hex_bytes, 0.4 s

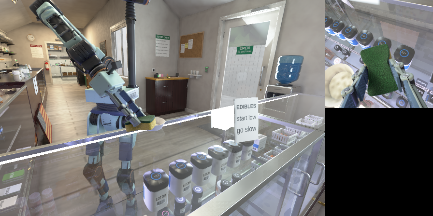R -83 182 517, 66 74 -14, -23 2 -97, 46. Camera 1235, 1 27 96, 100 -2 0

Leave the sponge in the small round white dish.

8983C684389B92F71AAE2
